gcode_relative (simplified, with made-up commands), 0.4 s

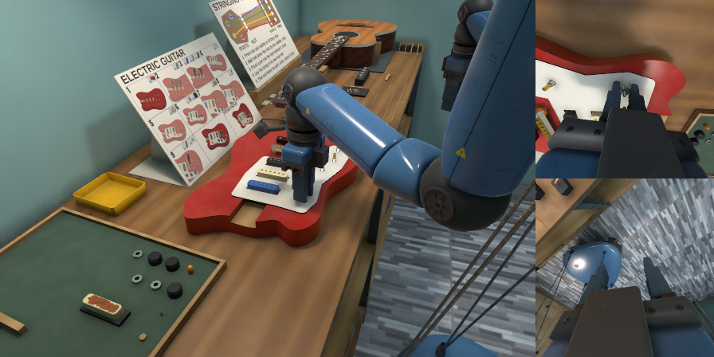R 355 -386 114, 1 0 -100, -5 -100 0, 60. L 428 139 65, 0 0 -100, -24 97 0, 17. Base. Camera 8 630 529, 61 -57 -55, -70 -71 -4

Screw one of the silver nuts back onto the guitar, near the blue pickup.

T2 G91 G1 X-0.5 Y-0.2 Z0.1 A0.0 B0.0 C-0.1 S31.9
